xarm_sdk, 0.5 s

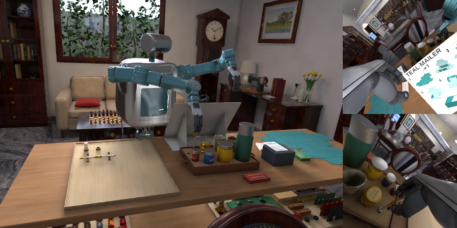R 596 -2 980, 3 -4 -100, 89 -45 4, 26, tips 15 27 124, 24 68 125, 6 68 125. L 468 360 1153, 0 0 -100, -98 17 0, 29, tips 15 -25 124, 24 -69 126, 6 -69 126. Base. Camera 1506 -748 1391, -81 52 -28, 53 85 6
right.set_servo_cartesian([595.9, -1.9, 980.4, 177.6, 1.2, 63.4])
right.set_gripper_position(228)
right.move_thumb(15.5, 26.9, 124.0)
right.move_index(24.0, 67.5, 125.3)
right.move_middle(5.9, 67.7, 125.4)
left.set_servo_cartesian([468.4, 359.8, 1152.7, -179.9, 0.2, -100.1])
left.set_gripper_position(255)
left.move_thumb(14.5, -24.9, 123.8)
left.move_index(24.3, -68.7, 125.6)
left.move_middle(6.3, -68.8, 125.9)
base.move(0.0, 0.0, 0.0)

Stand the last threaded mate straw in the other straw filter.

right.set_servo_cartesian([595.6, -1.8, 1071.1, 177.6, 1.1, 63.4])
right.set_gripper_position(232)
right.move_thumb(15.6, 26.7, 124.0)
right.move_index(24.0, 67.6, 125.2)
right.move_middle(5.9, 67.6, 125.4)
left.set_servo_cartesian([468.2, 359.8, 1152.8, -179.9, 0.2, -100.1])
left.set_gripper_position(257)
left.move_thumb(14.7, -24.6, 123.9)
